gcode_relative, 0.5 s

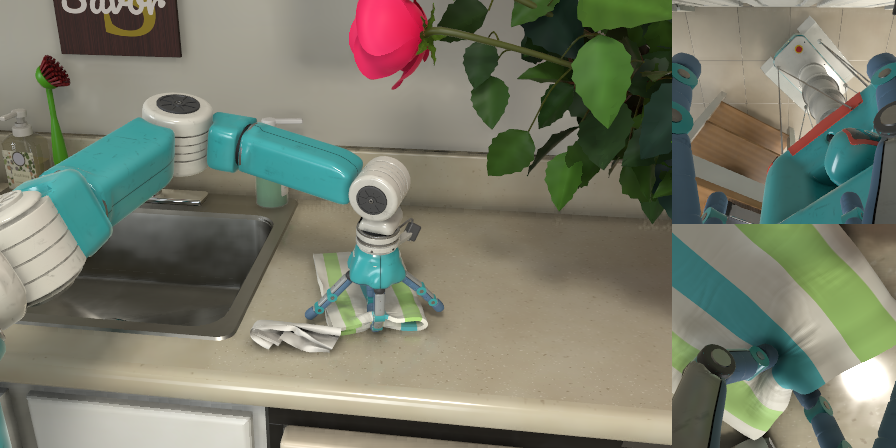R 24 -725 14, 9 -6 -99, -85 52 -11, 19, tips 0 -15 123, 96 0 109, 0 18 123, -94 0 111. L 288 -41 327, 0 0 -100, 0 -100 0, 126, tips 0 73 123, 73 0 123, 0 -73 123, -73 0 123. Camera -657 -147 578, 73 -54 -42, -60 -80 0

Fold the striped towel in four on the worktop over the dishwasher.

T1 G91 G1 X0.2 Y0.2 Z0.8 A0.0 B0.0 C0.0 S11.4
T1 M100 (thumb) 0.0 -1.9 0.3
T1 M100 (middle) 0.0 -7.9 0.3
